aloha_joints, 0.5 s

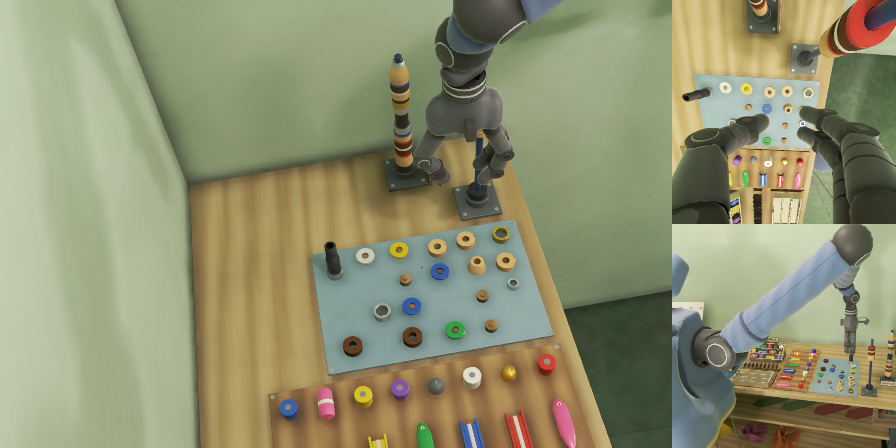R joints -9 130 -7 115 -57 28 -60, 559 -628 215, -1 -1 -100, -100 -8 1, 38, tips 0 -31 176, 15 29 178, -15 29 178. Torso joints 569. Base. Camera 696 201 1220, 5 -60 -80, -99 6 -11
[-0.153, 2.269, -0.115, 2.016, -0.999, 0.481, -1.048, 0.25, 0.000, -0.031, 0.176, 0.015, 0.029, 0.178, -0.015, 0.029, 0.178, 0.569, 0.000, 0.000, 0.000]

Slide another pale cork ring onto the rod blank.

[-0.214, 2.261, -0.136, 2.039, -0.917, 0.421, -1.384, 0.25, 0.000, -0.030, 0.176, 0.015, 0.029, 0.178, -0.015, 0.029, 0.178, 0.569, 0.000, 0.000, 0.000]
